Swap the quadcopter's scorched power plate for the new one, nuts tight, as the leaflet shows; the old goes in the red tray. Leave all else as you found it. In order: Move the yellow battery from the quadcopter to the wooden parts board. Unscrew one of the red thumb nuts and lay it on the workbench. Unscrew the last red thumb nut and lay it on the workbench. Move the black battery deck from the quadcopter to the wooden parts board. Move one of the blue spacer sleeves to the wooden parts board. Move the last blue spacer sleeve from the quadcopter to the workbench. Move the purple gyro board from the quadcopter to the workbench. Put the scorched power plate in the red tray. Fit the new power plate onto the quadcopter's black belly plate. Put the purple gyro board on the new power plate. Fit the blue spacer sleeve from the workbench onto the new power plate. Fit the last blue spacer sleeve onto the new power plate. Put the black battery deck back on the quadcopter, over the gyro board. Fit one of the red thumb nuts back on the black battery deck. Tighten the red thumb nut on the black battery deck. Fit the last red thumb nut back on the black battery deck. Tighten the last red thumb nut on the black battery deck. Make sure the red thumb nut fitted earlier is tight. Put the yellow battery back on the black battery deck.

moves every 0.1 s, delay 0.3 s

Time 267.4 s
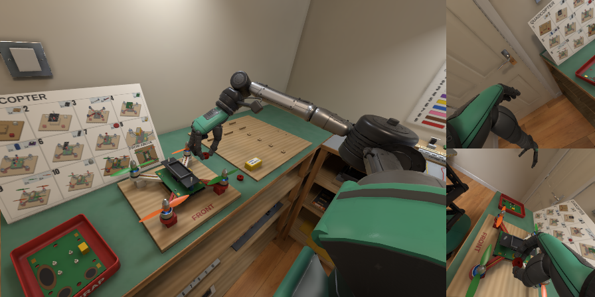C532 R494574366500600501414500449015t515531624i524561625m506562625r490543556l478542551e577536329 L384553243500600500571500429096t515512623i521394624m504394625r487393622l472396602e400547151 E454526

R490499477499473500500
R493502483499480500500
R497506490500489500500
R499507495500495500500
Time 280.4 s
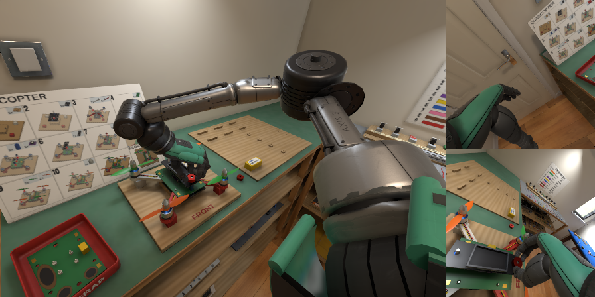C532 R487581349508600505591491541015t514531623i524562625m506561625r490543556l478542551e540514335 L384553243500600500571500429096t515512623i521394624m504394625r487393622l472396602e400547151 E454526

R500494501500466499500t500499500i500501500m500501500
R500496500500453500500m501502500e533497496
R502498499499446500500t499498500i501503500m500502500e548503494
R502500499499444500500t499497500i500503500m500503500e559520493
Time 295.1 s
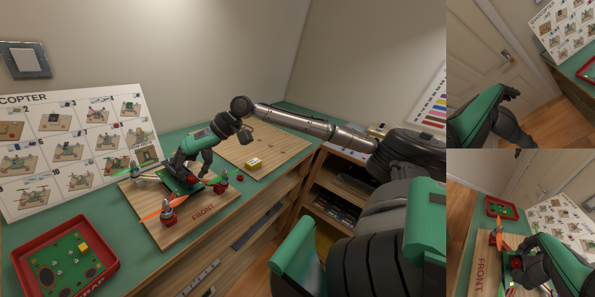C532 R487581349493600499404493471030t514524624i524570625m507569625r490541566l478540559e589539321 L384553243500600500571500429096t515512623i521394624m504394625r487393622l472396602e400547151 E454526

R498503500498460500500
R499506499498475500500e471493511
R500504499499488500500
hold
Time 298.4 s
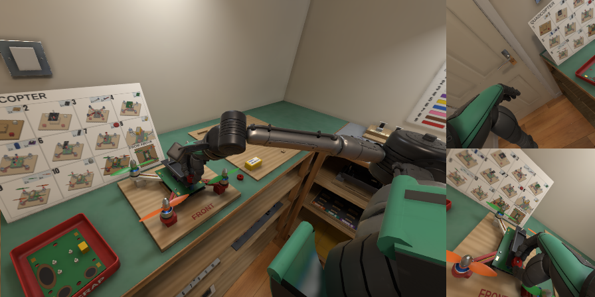C532 R487582349495600508449491586016t515532623i524564625m506562624r490542556l478542551e590539320 L384553243500600500570500429096t515512623i521394624m504394625r487393622l472396602e399547152 E454526

R498501502500554498500e434476520
R498501502500554498500e437477512
R499500502500551498500e446474504
R499500502500546498500e457479500
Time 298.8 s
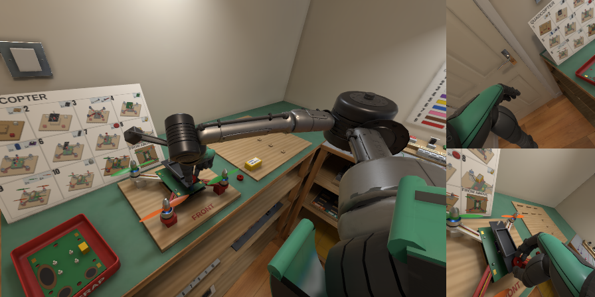C532 R487582349501600509524491597016t514532623i523563625m506562624r490542556l478542551e567527333 L384553243500600500571500429096t515512623i521394624m504394625r487393622l472396602e400547151 E454526

R499500502500537499500e470485498
R500500502499526499500t505519494r500501499e480491498
R500500501499516500500e489493498
R500501501499508500500
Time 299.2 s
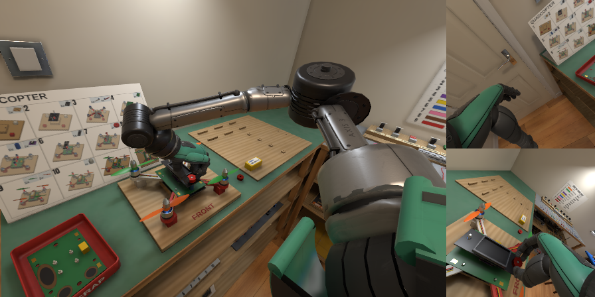C532 R487582349507600506581490558016t514532623i523563625m506562624r490542556l478542551e546518336 L384553243500600500571500429096t515512623i521394624m504394625r487393622l472396602e400547151 E454526

hold
hold
R501497501499492500500t504515496i499493498m500496499
R501494501499482500500t501506498i500497499m500498499
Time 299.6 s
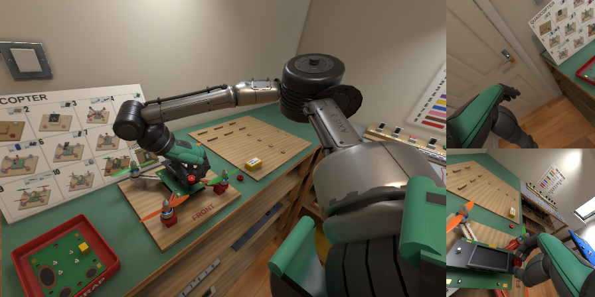C532 R487582349508600505591491541016t514532624i523563625m506562624r490543556l478542551e540515336 L384554243500600500571500429096t515512623i521394624m504394625r487393622l472396602e400547151 E454526

R501495501499467500500t499500500i500501500m500501500e521494497
R502498501500453500500t499498500m500502500e535498496
R502500500500446500500t499495501i500505501m500502500
R502500499499444500500t499496500i500504500m500503500
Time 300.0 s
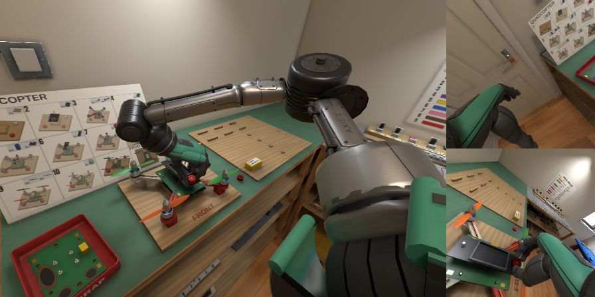C532 R487580349507600506582491557013t515533623i523561624m506562624r490543556l478542551e543515335 L384554243500600500571500429096t515512623i521394624m504394625r487393622l472396602e400547151 E454526

R502500499499444500500t499496500i500503500m500503500e567541489
R502500499500444500500t500497500i500501500
R503500501501445500500t500497500i500501500m500502500r500498504l500499503
R502500501500445501500i500502500m500502501
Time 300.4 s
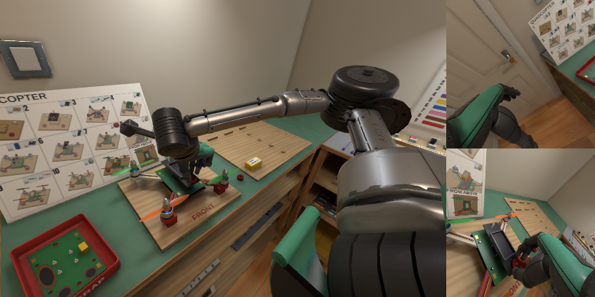C532 R487580349502600508518491598022t514529624i523566625m506565624r490543556l478542551e561517333 L384553243500600500570500429096t515512623i521394624m504394625r487393622l472396602e400547151 E454526

R502500501500447501500m500502501r500498507l501498506
R502500501500450501500t501499501i500501501m500502501
R501500502499452501500t501499501i500501501r500499504l500500503
R501499503499453501500r500500502l500500502
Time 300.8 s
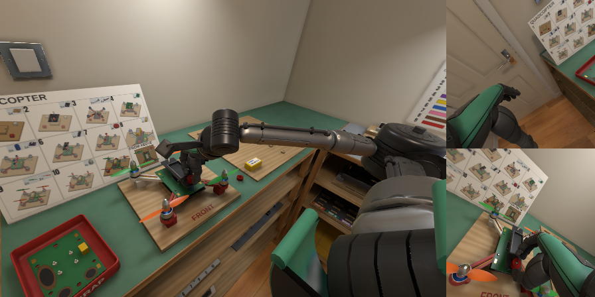C532 R487581349496600507442492581027t514526624i523568625m506568624r490541559l478541554e587537323 L383554243500600500570500429096t515512623i521394624m504394625r487393622l472396602e400547151 E454526

R501499503499453501500r500500502l500500502
R500499502499452501500r500500502
R499499502499450501500
R499499502498447501500
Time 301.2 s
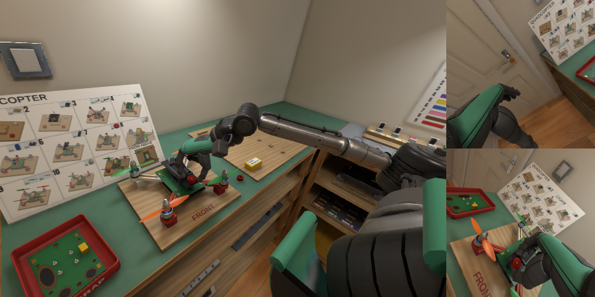C532 R487581349493600503403492525029t515525625i523569626m506569625r490540564l478540558e594543316 L384554243500600500571500429096t515512623i521394624m504394625r487393622l472396602e400547151 E454526

R499499501498445501500
R498499501498444501500
R498499501499447500500
R498502500499460500500
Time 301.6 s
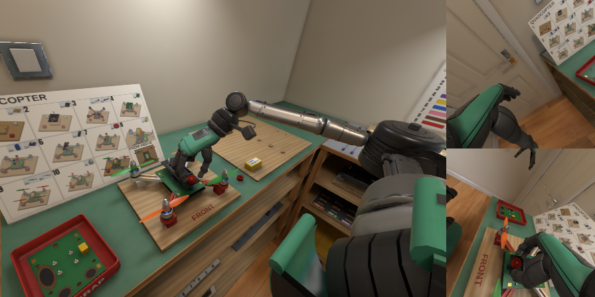C532 R487581349493600497412493453029t515525625i523569626m506569625r490540566l478539559e585536324 L384554243500600500571500429096t515512623i521394624m504394625r487393622l472396602e400547151 E454526

R498504500498475500500
R499503500499488500500e485495506
R500501500
hold
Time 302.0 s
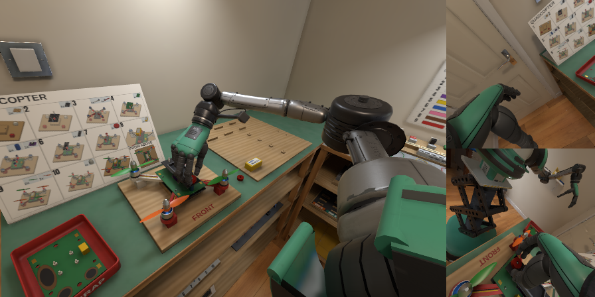C532 R487582349497600493459492409029t515525625i523569626m506569625r490540566l478539559e567529334 L384554243500600500571500429096t515512623i521394624m504394625r487393622l472396602e400547151 E454526

hold
Rt500504500i500496500m500497501
Rt500506500i500494500m500496501
Ri500494500m500495500
Rt500505500i500494500m500494500
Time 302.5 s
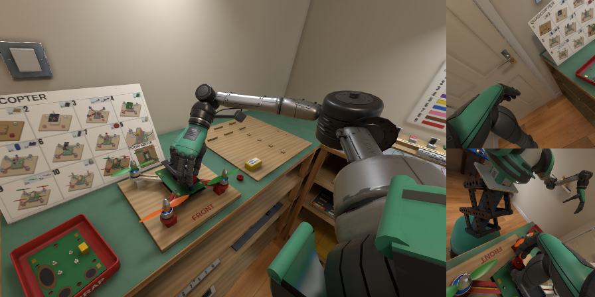C532 R487582349497600493465492407029t515525625i523569626m506569625r490540566l478539559e563528335 L384553243500600500571500429096t515512623i521394624m504394625r487393622l472396602e400547151 E454526

Rt500503499i500498499m500498499
Rt501510497i499495498m500496498r500500498l500500499
Rt502518494i499492497m500493496r500500497l501500497
Rt502522492i499490496m500492496
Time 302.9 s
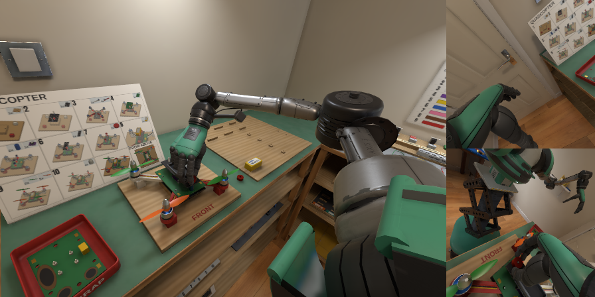C532 R487582349497600493465492407020t515529625i523564626m506564626r490540566l478539559e563528335 L384553243500600500571500429096t515512623i521394624m504394625r487393622l472396602e400547151 E454526

R500499499500502500500t502521493i499489497m500491497r500500497
R500499499500507500500t502517494i499491497m500493497r500500497l500500498
R501499500500515500500t502513496i498492498m500494498l500500498
R501499500500525500500r500500497l500501498
R502499500500535500500t503514496l500501498
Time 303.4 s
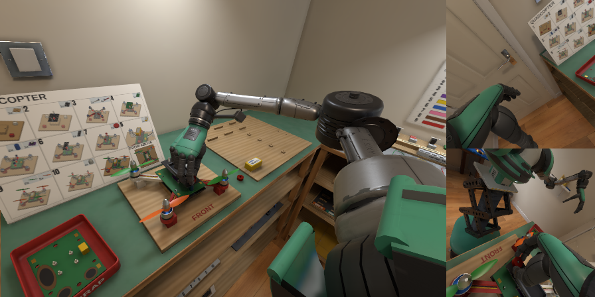C532 R487582349497600493464492407016t514531624i524563625m506562625r490540563l479539557e563528335 L384553243500600500571500429096t515512623i521394624m504394625r487393622l472396602e400547151 E454526

R502499499501544500500r500501497l500501498
R502499499501550500500t503516495i499491497m499493497l500501498
R501499499501553501500t503518495i499489497m499492497l500501498
R501500499501554501500t504520493i498488496m499491496r499501499
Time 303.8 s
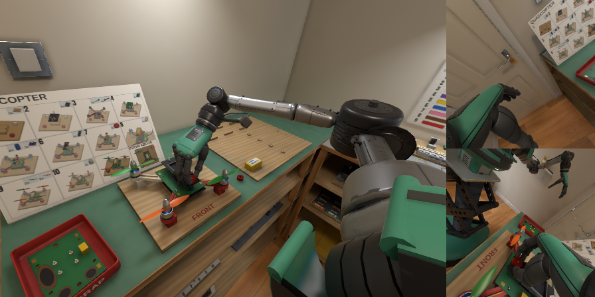C532 R487582349495600494435492425017t514531624i524563625m506563625r490540559l479540554e573531331 L384553243500600500571500429096t515512623i521394624m504394625r487393622l472396602e400547151 E454526

R500500499501551501500e525520475
R500500499501548500500r499501499
R500500499500547500500m500492497r500501499
R500500499500547500500
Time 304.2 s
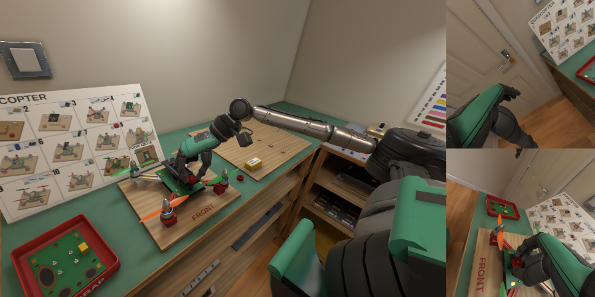C532 R487582349492600500401492490016t515532624i524563625m506562625r490541557l478541552e590540320 L384553243500600500571500429096t515512623i521394624m504394625r487393622l472396602e400547151 E454526

R499500500501548500500
R499500500501550499500
R498500500501551499500
R498500501501553499500e449469536
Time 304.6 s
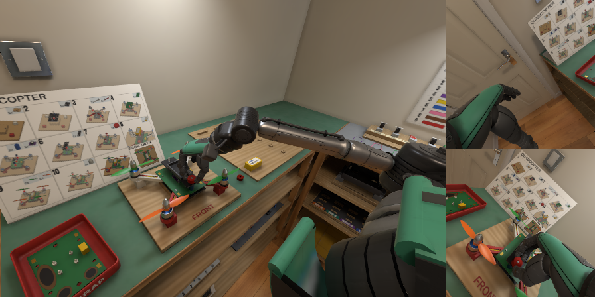C532 R487582349493600504417492555016t515532624i523563625m506562624r490542556l478542551e594542316 L384553243500600500571500429096t515512623i521394624m504394625r487393622l472396602e400547151 E454526

R498500501501554499500e438465534 Le500501500
R498500501501554498500
R498500501501554498500
R498500501500554498500e439479512
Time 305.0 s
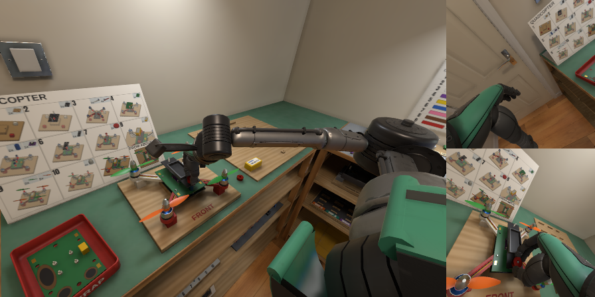C532 R487583349497600508476492597016t515531624i523563625m506561624r490542556l478542551e580534327 L383554243500600500571500429096t515512623i521394624m504394625r487393622l472396602e400547151 E454526

R499500501500551498500e446473504
R499500502500545498500e456475499
R499500502500536498500e469484498
R499500502500526499500
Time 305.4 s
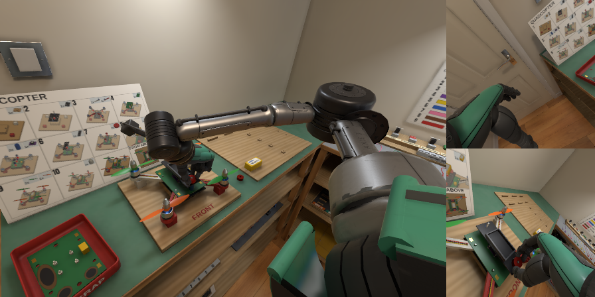C532 R487582349503600508551492585016t515531624i523562625m505561624r490542556l478542551e555523336 L384553243500600500571500429096t515512623i521394624m504394625r487393622l472396602e400547151 E454526

R500500501500517499500e486493498
R500500501
hold
hold
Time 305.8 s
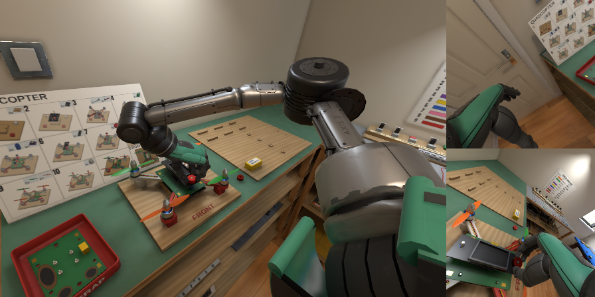C532 R487582349507600505588491547016t514531624i523562625m505561624r490542556l478542551e542516336 L384553243500600500571500429096t515512623i521394624m504394625r487393622l472396602e400547151 E454526

R500496501500492499500t503516495i499491497m500495498
R500493501500482499500t501506498i500496499m500498499
R501494501500466500500t499500500i500501500m500501500
R501496500499453500500t500499500m500502500e537499497
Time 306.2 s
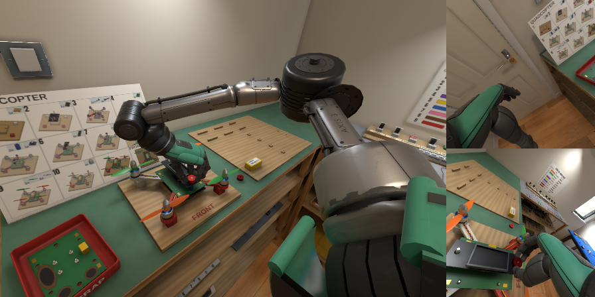C532 R487582349508600505591491541016t514531624i523563625m505561624r490542556l478542551e540515336 L384553243500600500571500429096t515512623i521394624m504394625r487393622l472396602e400547151 E454526

R502499499499446500500t500496500i500505500m500502500e548506495
R502500499500445500500t500496500i500504500m500503500
R501500499500444500500t500495500i500505500m500505500r500500501l500500501e566538489
R501501499500444500500m500505501r500500503e569553482
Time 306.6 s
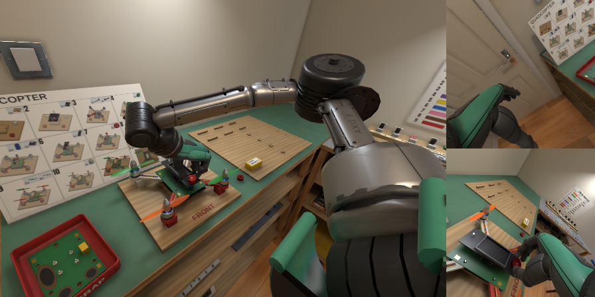C532 R487580349505600507564491577016t515531624i523562625m505562624r490542556l478542551e550514335 L384553243500600500571500429096t515512623i521394624m504394625r487393622l472396602e400547151 E454526

R503500501500445500500m501504501r500499503l501498505
R504499501500446500500r500498507l500499503
R502499501500447501500i500501500l501497504
R502500501500450501500t500499501l501498503
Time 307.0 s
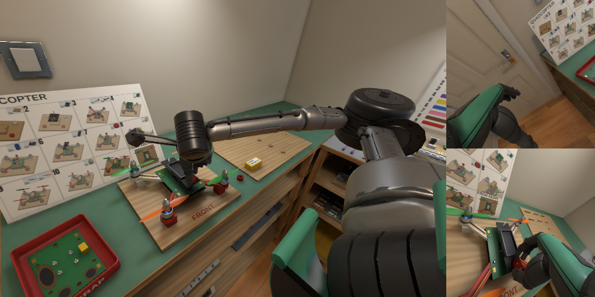C532 R487580349500600508488492599026t515526624i523568625m505567625r490542557l478542552e575528330 L384553243500600500570500429096t515512623i521394624m504394625r487393622l472396602e400547151 E454526

R502500502500452501500r500500502
R501500502499452501500r500500502l500500502
R500500502499452501500
R500500502499452501500
